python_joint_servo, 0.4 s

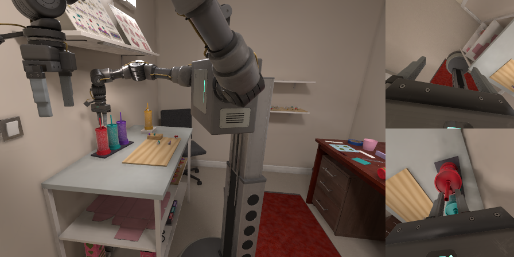R joints 99 34 -120 49 -76 22 48, 638 -463 1056, -1 0 -100, 84 -54 -1, 26. L joints 138 28 -132 88 -77 41 139, 549 320 1300, 0 0 -100, 0 -100 0, 110. Torso joints 856. Base. Camera 350 805 1380, -22 -93 -28, -98 22 2
right.servo_j([1.729, 0.592, -2.090, 0.855, -1.327, 0.382, 0.841])
right.gripper.move(0.026)
left.servo_j([2.414, 0.495, -2.304, 1.542, -1.351, 0.724, 2.423])
left.gripper.move(0.110)
torso.move(0.856)
base.move(0.000, 0.000, 0.000)

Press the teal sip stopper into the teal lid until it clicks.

right.servo_j([1.839, 0.794, -2.096, 1.226, -1.322, 0.292, 0.983])
left.servo_j([2.413, 0.492, -2.304, 1.541, -1.351, 0.724, 2.425])
